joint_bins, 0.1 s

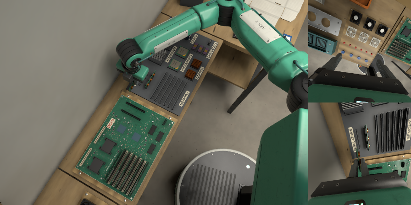R joints 70 51 -77 99 -103 89 -30, 594 -296 69, 1 0 -100, -97 22 -1, 10. L joints 92 65 -83 115 95 -98 51, 510 333 224, 0 0 -100, 0 -100 0, 110. Torso joints 635. Base. Camera 399 97 981, 10 -33 -94, -96 -27 0

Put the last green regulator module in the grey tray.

126 135 129 129 128 126 123 0 128 128 128 128 128 128 128 255 128 128 128 128
